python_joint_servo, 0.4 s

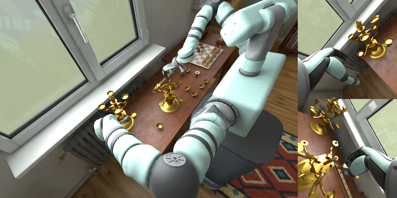R joints 120 45 -108 127 -143 67 -102, 433 -17 260, 4 -7 -100, 91 42 1, 7, tips 10 26 104, 20 45 104, 7 46 105. L joints 33 129 -45 118 119 -31 21, 414 475 314, 0 -1 -100, -100 0 0, 70, tips 12 2 105, 20 -80 105, 5 -80 105. Torso joints 259. Base. Camera 37 536 909, 46 -41 -79, -76 -64 -11
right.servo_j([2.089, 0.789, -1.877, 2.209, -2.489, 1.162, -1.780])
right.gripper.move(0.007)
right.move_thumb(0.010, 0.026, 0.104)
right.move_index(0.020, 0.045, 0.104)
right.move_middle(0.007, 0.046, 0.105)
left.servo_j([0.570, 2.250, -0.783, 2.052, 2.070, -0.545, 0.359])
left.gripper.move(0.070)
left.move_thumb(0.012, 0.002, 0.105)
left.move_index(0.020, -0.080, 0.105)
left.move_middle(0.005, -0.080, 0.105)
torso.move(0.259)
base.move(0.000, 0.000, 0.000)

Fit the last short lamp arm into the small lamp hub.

right.servo_j([2.057, 0.822, -1.868, 2.223, -2.472, 0.959, -1.949])
right.gripper.move(0.000)
right.move_thumb(0.014, 0.048, 0.096)
right.move_index(0.018, 0.037, 0.101)
right.move_middle(0.004, 0.035, 0.099)
left.gripper.move(0.071)
left.move_thumb(0.013, 0.003, 0.105)
left.move_index(0.020, -0.081, 0.105)
left.move_middle(0.005, -0.081, 0.105)
